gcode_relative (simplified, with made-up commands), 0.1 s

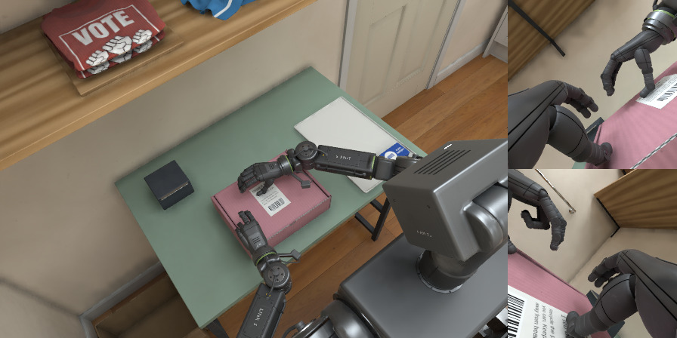R 564 44 910, 19 68 -71, 20 68 70, 49, tips 20 8 101, 17 70 105, 4 70 105, -11 70 103, -23 72 92. L 478 112 907, 74 -10 -67, -66 9 -74, 45, tips 13 -12 104, 20 -69 105, 5 -69 105, -8 -34 56, -18 -33 50. Base. Camera 26 291 1875, 51 -26 -82, -58 -81 -11

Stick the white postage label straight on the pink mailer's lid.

T1 G91 G1 X0.6 Y-12.7 Z0.5 A0.0 B0.0 C0.0 S58.5
T1 M100 (thumb) -3.4 -0.4 -0.9
T2 G91 G1 X0.0 Y0.0 Z0.0 A0.0 B0.0 C0.0 S62.8
